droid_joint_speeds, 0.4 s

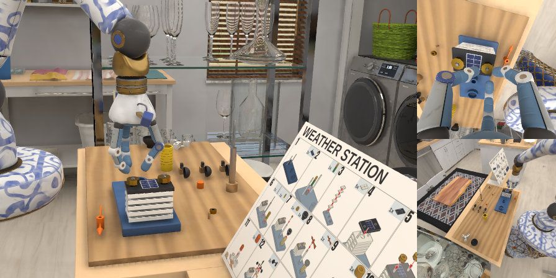R joints 5 17 -35 115 13 52 152, 378 -226 1029, 1 1 -100, -94 33 0, 27, tips 0 -23 146, 18 11 146, -13 15 145. Torso joints 580. Base. Camera 281 -1132 1336, 26 93 -27, 96 -26 3

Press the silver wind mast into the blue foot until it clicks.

[0.03, -0.03, 0.33, -0.39, -0.17, 0.34, -1.28, 0.74, 0.000, -0.005, 0.003, 0.005, 0.003, 0.001, -0.015, -0.003, 0.003, 0.000, 0.000, 0.000, 0.000]
